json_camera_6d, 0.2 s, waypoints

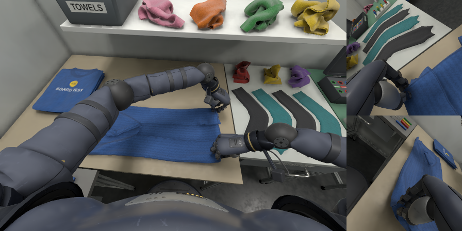R 181 161 527, -6 53 84, -99 -12 0, 0, tips 14 36 125, 21 52 126, 3 51 126, -12 47 122, -28 49 109. L 205 -26 647, -6 53 85, -99 -12 0, 2, tips 14 -38 124, 21 -55 126, 6 -54 126, -12 -47 121, -28 -49 109. Base. Head 3 57. Camera 600, 0 -54 -84
{"right": {"position": [0.181, 0.161, 0.527], "rotation": [-0.099, 0.837, -0.538, -0.993, -0.116, 0.002], "gripper": 0.000, "thumb": [0.014, 0.036, 0.125], "index": [0.021, 0.052, 0.126], "middle": [0.003, 0.051, 0.126], "ring": [-0.012, 0.047, 0.122], "little": [-0.028, 0.049, 0.109]}, "left": {"position": [0.205, -0.026, 0.647], "rotation": [-0.101, 0.840, -0.532, -0.993, -0.117, 0.003], "gripper": 0.002, "thumb": [0.014, -0.038, 0.124], "index": [0.021, -0.055, 0.126], "middle": [0.006, -0.054, 0.126], "ring": [-0.012, -0.047, 0.121], "little": [-0.028, -0.049, 0.109]}, "base": [0.000, 0.000, 0.000], "head": [0.053, 1.001]}

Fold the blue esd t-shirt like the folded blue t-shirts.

{"right": {"position": [0.181, 0.161, 0.527], "rotation": [-0.099, 0.837, -0.538, -0.993, -0.116, 0.002], "gripper": 0.000, "thumb": [0.020, 0.073, 0.106], "index": [0.019, 0.031, 0.116], "middle": [0.005, 0.040, 0.120], "ring": [-0.012, 0.047, 0.122], "little": [-0.028, 0.050, 0.109]}, "left": {"position": [0.205, -0.026, 0.647], "rotation": [-0.101, 0.841, -0.532, -0.993, -0.117, 0.003], "gripper": 0.000, "thumb": [0.020, -0.072, 0.106], "index": [0.019, -0.032, 0.116], "middle": [0.005, -0.043, 0.120], "ring": [-0.013, -0.048, 0.122], "little": [-0.027, -0.049, 0.109]}, "base": [0.000, 0.000, 0.000], "head": [0.054, 1.001]}
